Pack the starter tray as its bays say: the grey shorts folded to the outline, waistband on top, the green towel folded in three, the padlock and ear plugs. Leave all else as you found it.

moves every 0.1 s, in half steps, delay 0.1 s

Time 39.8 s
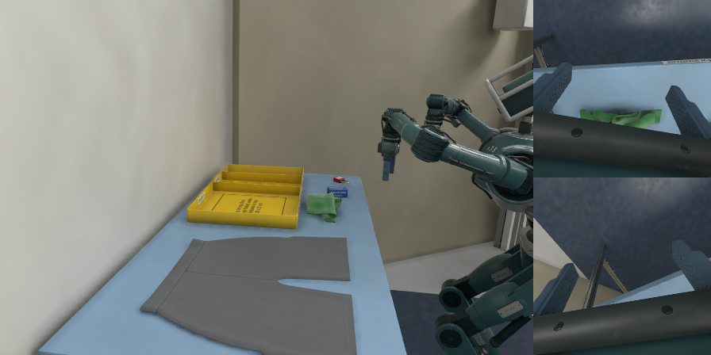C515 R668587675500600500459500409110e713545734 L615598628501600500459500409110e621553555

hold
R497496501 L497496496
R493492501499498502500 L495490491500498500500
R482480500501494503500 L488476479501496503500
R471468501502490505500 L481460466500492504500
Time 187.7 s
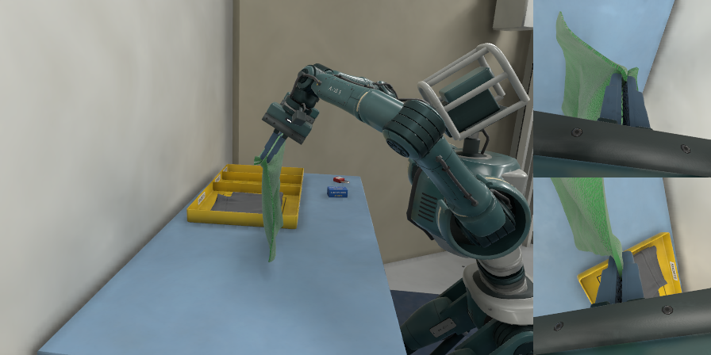C515 R512556570449586494415451521003e597524619 L501558504451587508414451514004e568526440

R442514510504502511500 L442520510503498512500e483510516
R438516510503502512500 L438522510503500512500e482512518
R434520508503502512500 L436524509503502512500e480516519
R434524508501502512500 L436528509501500512500
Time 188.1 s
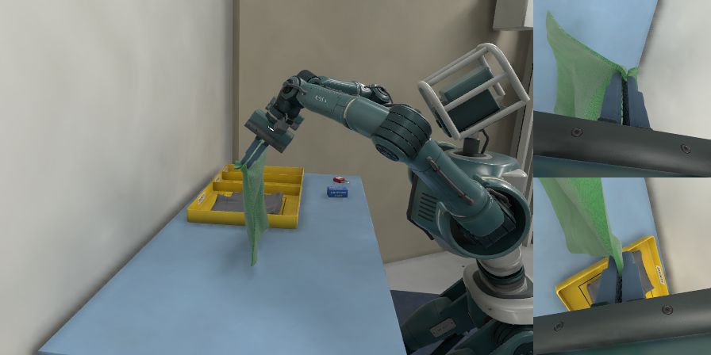C515 R499559572443582497420444520003e591527616 L489562506444583509418444512004e564529443

R439528511501502512500 L439530511501500512500
R449528509502502514500 L449532509502500514500
R462530506501502512500 L462532506503500512500
R481532502501500507500 L479532501
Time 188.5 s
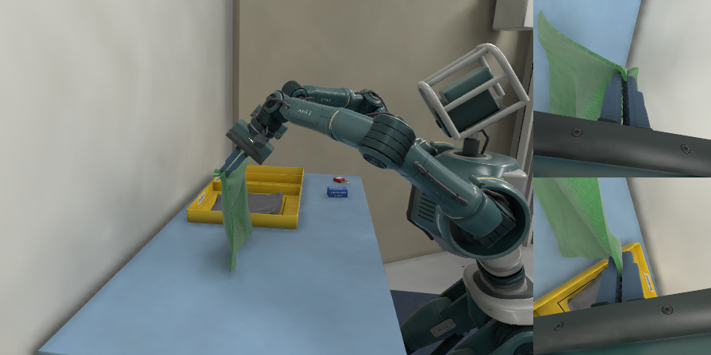C515 R486565575436577499425437521003e586531613 L476568508438578509423437512004e559533447

R497536501499500502500 L496536500
R519540498500500496500 L516540499498500495500
R534544494500498491500e511498514 L531542495498500490500e502500486
R545546493499498488500 L541542493499500488500e507498481
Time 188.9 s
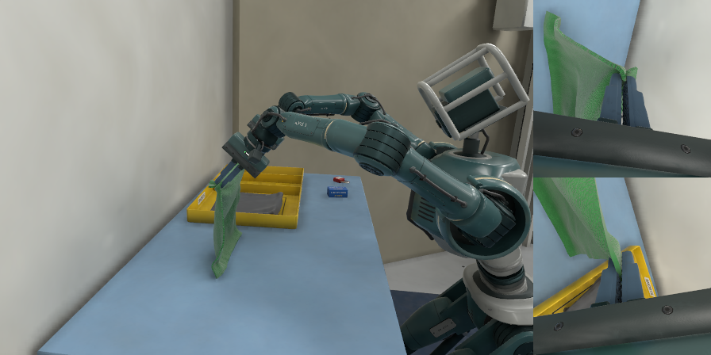C515 R485572574435576499426436521003e585534615 L475576508437577510424436512004e558536446

R552546494496498489500 L544542492498500490500e508500479
R552548494498498490500 L545542493498500490500e505502480
R549546495499498488500 L545540493498500490500e505502480
R548542492499500488500 L544538492498500490500e504502482
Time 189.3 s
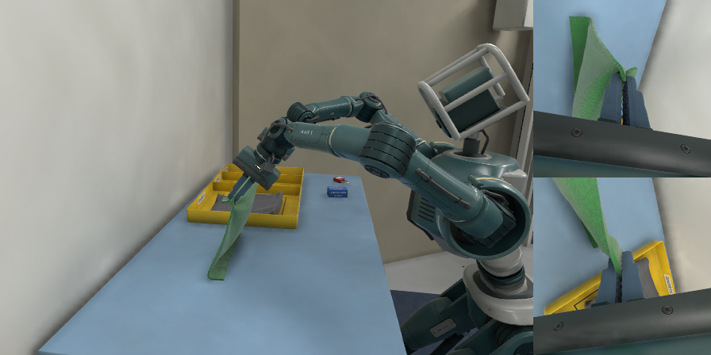C515 R495582573441580497421442520003e588533619 L484585507442581509420442512004e559536442

R545540493500500491500 L542538491498500490500e504504482
R545538493499498493500 L543536494498500490500e505504485
R547538494499498493500 L544536492500500491500e505504485
R547538494500500491500 L544536492499500493500
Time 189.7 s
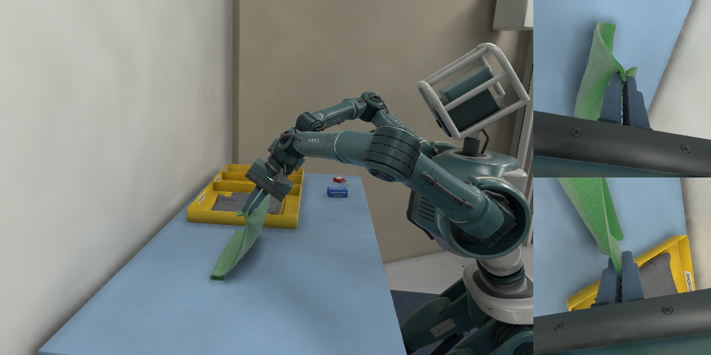C515 R505591571446584496417448520003e591534623 L493593505448585508416447513004e560537438

R548536492498500490500 L545536493499500493500
R550536493498498490500 L545536493498500490500
R550536493499498493500 L545534493498500490500
R550536493499498493500 L546532491497500492500
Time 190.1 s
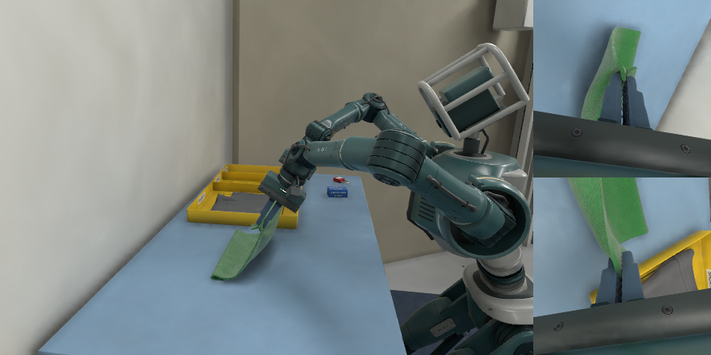C515 R515599570451587495414453520003e593535626 L503601504453588507413452513004e561538435

R550534493500500491500 L548532492499500493500e506500487
R552532494498500490500 L550530493500500491500e508498488
R553532492498498490500 L548530492500500491500
R552532494499498493500e508500506 L548530492498500490500
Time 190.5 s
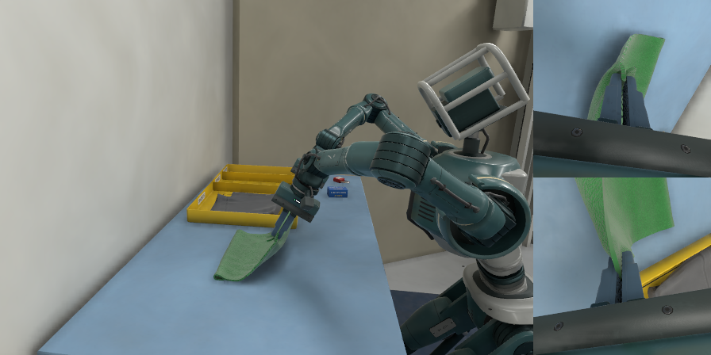C515 R526606568456589494412457520003e595535628 L513607502458590507411457514004e562538432

R550530493499498493500e507498503 L548530492497500492500
R553528492500500491500 L551528491499500493500
R553530492500500491500 L551526491499500493500
R553530492499498493500 L551526491500500491500
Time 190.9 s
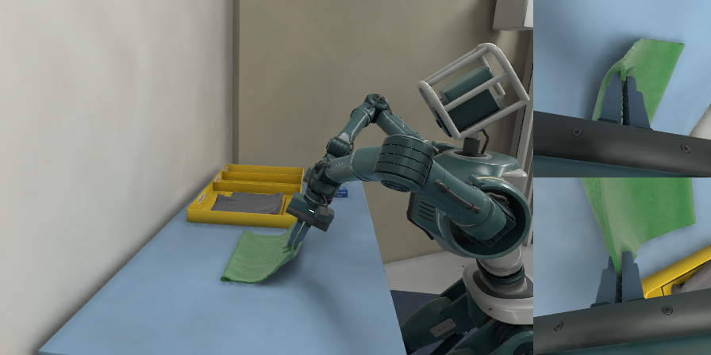C515 R537612567460592493409462519003e597535630 L523613501463593506409462514004e563539430

R553528492497498492500 L552526494498500490500
R552526494498500490500 L550524493499500493500e504498497
R547522494500500491500 L545522493499500493500
R543520494499498493500 L541518493499500493500
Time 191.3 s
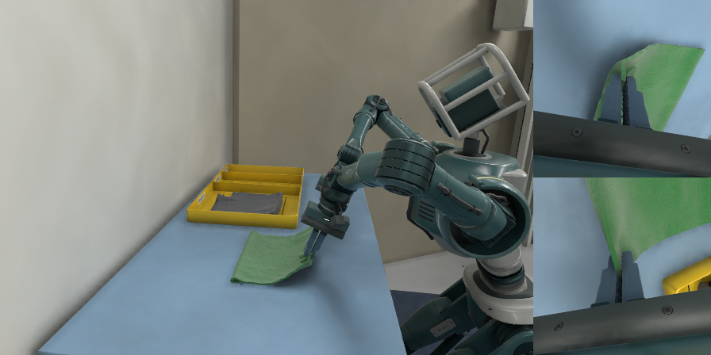C515 R548618565465593492407467519003e598537631 L534618499468595505407467514004e564540428

R541518493499498493500e503498499 L538516494499500493500
R536516495 L536514495
R531514495500500496500 L534514494500500496500
R529512496500500496500 L527512495498500495500
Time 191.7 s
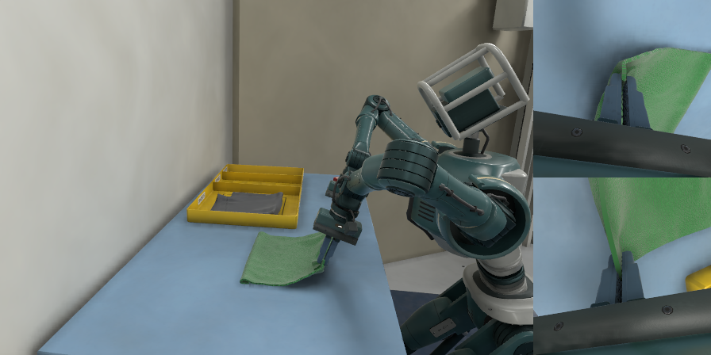C515 R557622564469595491406471518003e598537631 L543622498471596505405471514004e564540427

R524510496500500496500e495514506 L521510497
R519508498e495520511 L519506498499500497500
R514506498499500497500e497518512 L514504498
R510504498 L510504498
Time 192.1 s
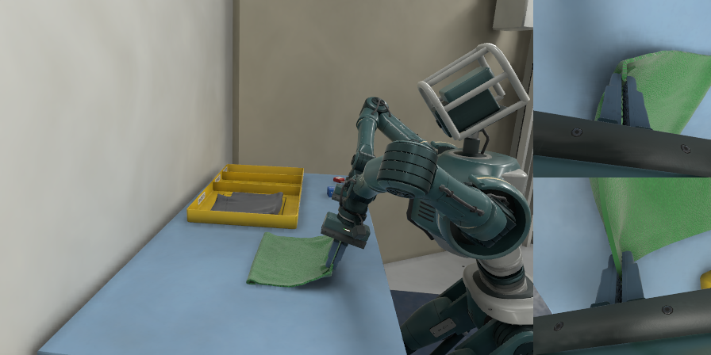C515 R562624563472595491405474518003e597539632 L548624497474596504405473515004e564541427

R505502498 L507502499
hold
L500500500
hold
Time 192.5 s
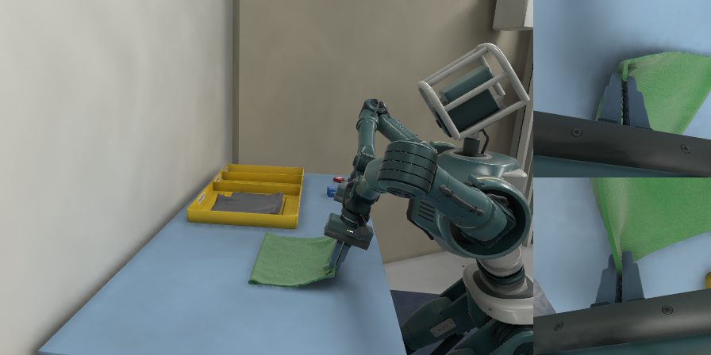C515 R563624563472596491405474518003e597540633 L549624497474596504405474515004e564541427

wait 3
R500498500499498497500 L500500500499500497500
R500498500500498496500 L500500500500500496500
R497496501499500493500 L499498502500500496500
R497496501498500490500 L499498502499500493500
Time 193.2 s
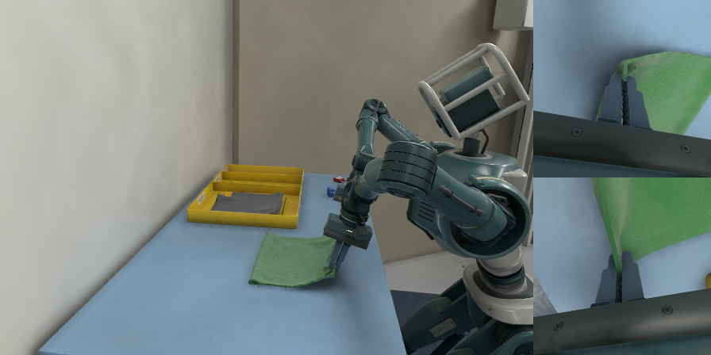C515 R563624563474596491405476518003e597540633 L549624497476597504404476515004e564541427

R495494502498498486500 L497498501498500490500
R495492502500498482500 L498498499498500486500
R491490500499496479500 L496500498496500485500
R489492499497496479500 L496500500497500483500
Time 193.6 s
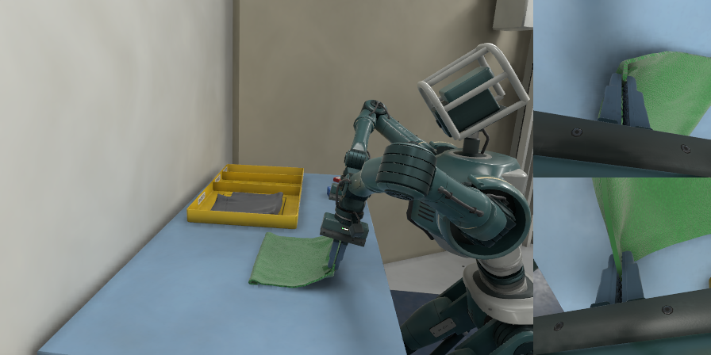C515 R562623563485598490402487517003e597541634 L549624497484599503403483515004e563542427

R488494501497496479500 L495500502497500483500
R488496501500498478500 L495500502499500484500e494502508
R488496501500498478500 L493500501499500484500
R486498502500496478500 L493500501497500483500
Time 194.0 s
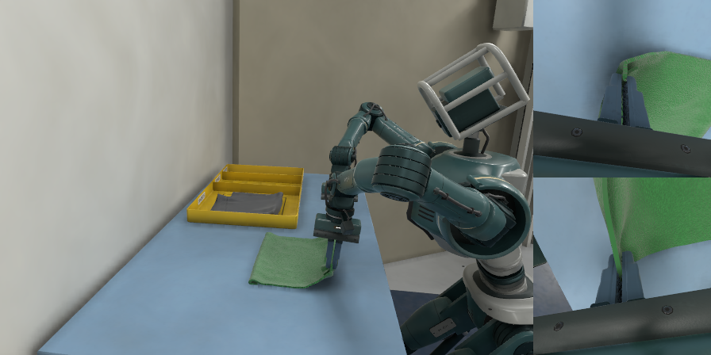C515 R559622563501599488401502515003e594543633 L548624497495600501401495515004e562543428

R485498504497496479500 L492500503497500483500
R483500503499498479500 L492500503498500486500
R483502503500498478500 L490502502498500486500
R481502502500498478500 L488504501498500486500
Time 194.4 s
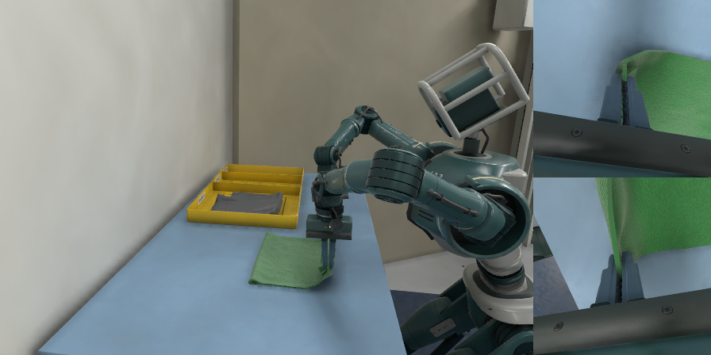C515 R556621564516598487402518513003e589546630 L546624498507600499401507515004e560544430

R479504501500498478500e472510475 L486506502498500486500
R479506503501498479500 L486506502497500488500
R477508502501498479500 L486506502497500488500
R476510504500498478500 L485508504497500488500
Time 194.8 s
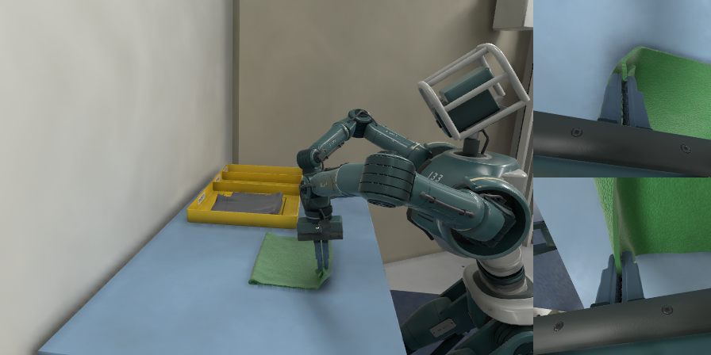C515 R552622564532594488406534511003e583548625 L543625498516599498403516515004e557547432

R477510502500498478500 L483510503499500488500
R477510502501500479500 L484510501
R476514504501500479500 L484512501499500502500
R476518504501500479500 L483514503501500507500e497498507
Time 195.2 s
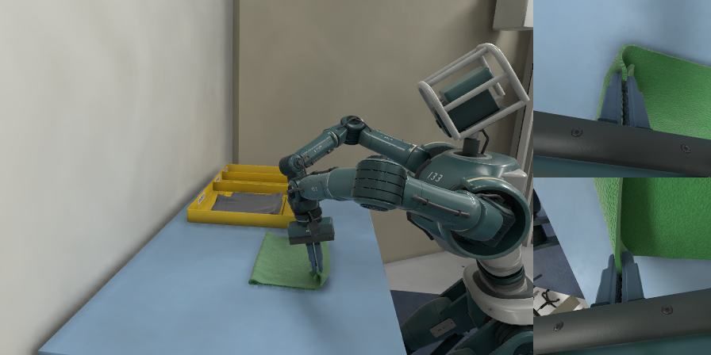C515 R547624565547588489413548511003e576554619 L539627498522597497404523515004e555550435

R476522504501498479500 L483516503503500508500
R479522503502498481500 L484516501503500508500
R481520502501500485500 L488516501501500507500
R484516501501500489500 L490512502499500506500
